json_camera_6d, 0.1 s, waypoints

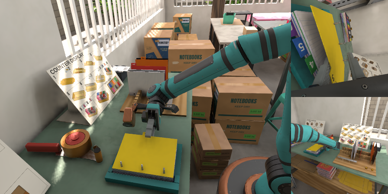R 13 148 693, -20 70 -69, -11 -71 -69, 35. Base. Camera 1369, -5 -86 -51
{"arm": {"position": [0.013, 0.148, 0.693], "rotation": [0.974, 0.065, -0.216, -0.107, -0.711, -0.695], "gripper": 0.035}, "base": [0.000, 0.000, 0.000]}

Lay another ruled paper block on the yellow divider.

{"arm": {"position": [0.019, 0.133, 0.717], "rotation": [0.975, 0.069, -0.213, -0.137, -0.566, -0.813], "gripper": 0.035}, "base": [0.001, 0.000, 0.000]}
